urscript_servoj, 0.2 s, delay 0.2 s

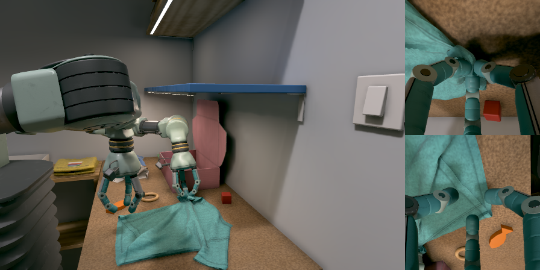R joints 102 11 -102 108 -109 92 110, 408 19 86, -1 0 -100, -74 68 1, 34, tips 0 -27 145, 21 12 145, -21 12 145. L joints 77 36 -77 78 -121 93 107, 605 181 30, 10 -28 -96, -5 96 -28, 3, tips 0 9 144, 8 -4 143, -9 -5 144. Torso joints 268. Base. Camera 465 -637 385, 23 96 -17, 97 -23 1
servoj([1.7783, 0.1877, -1.7791, 1.8819, -1.9026, 1.6120, 1.9194]) # right
rq_move(193) # right
set_thumb([0.000, -0.027, 0.145]) # right
set_index([0.021, 0.012, 0.145]) # right
set_middle([-0.021, 0.012, 0.145]) # right
servoj([1.3486, 0.6233, -1.3465, 1.3672, -2.1086, 1.6237, 1.8603]) # left
rq_move(250) # left
set_thumb([0.000, 0.009, 0.144]) # left
set_index([0.008, -0.004, 0.143]) # left
set_middle([-0.009, -0.005, 0.144]) # left
set_torso([0.268])
set_base([0.000, 0.000, 0.0000])

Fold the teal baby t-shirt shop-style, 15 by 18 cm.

servoj([1.7077, 0.0464, -1.8176, 1.7283, -1.9323, 1.5599, 1.8022]) # right
rq_move(221) # right
set_thumb([0.000, -0.024, 0.144]) # right
set_index([0.015, 0.008, 0.143]) # right
set_middle([-0.016, 0.009, 0.143]) # right
rq_move(239) # left
set_thumb([0.000, -0.007, 0.133]) # left
set_index([-0.013, 0.008, 0.127]) # left
set_middle([0.013, 0.008, 0.127]) # left
set_base([0.000, 0.000, -0.0004])
